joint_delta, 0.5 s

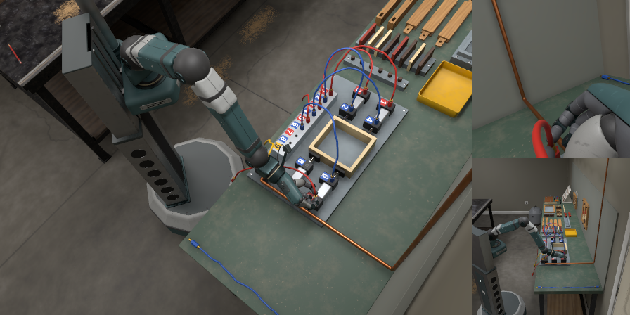R joints 55 60 95 -42 63, 500 -558 913, 80 -20 -56, -18 -98 9, 1, tips 18 34 107, 18 56 108, 7 44 74. Torso joints 694. Base. Camera 326 -1014 2100, -3 50 -87, 96 -22 -16

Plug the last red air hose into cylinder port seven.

R497518485497501499t501509495i501491495m500500497
